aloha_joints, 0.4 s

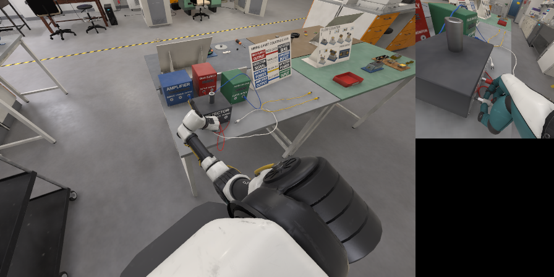R joints 19 7 78 -35 -88 111, 498 -410 907, 36 -12 -92, -29 -96 1, 2, tips 17 34 106, 18 57 108, 7 45 63, -10 43 56, -22 42 51. Torso joints 441. Base. Head -38 52. Camera 49 -50 1537, 48 -38 -79, -62 -79 0
[0.337, 0.128, 1.357, -0.610, -1.529, 1.940, 0.02, 0.017, 0.034, 0.106, 0.018, 0.057, 0.108, 0.007, 0.045, 0.063, -0.010, 0.043, 0.056, -0.022, 0.042, 0.051, 0.441, 0.000, 0.000, 0.000, -0.665, 0.907]

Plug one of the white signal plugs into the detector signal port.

[0.346, 0.128, 1.348, -0.610, -1.523, 1.941, 0.00, 0.020, 0.049, 0.099, 0.022, 0.040, 0.096, 0.007, 0.045, 0.063, -0.010, 0.042, 0.056, -0.021, 0.041, 0.052, 0.441, 0.000, 0.000, 0.000, -0.664, 0.907]
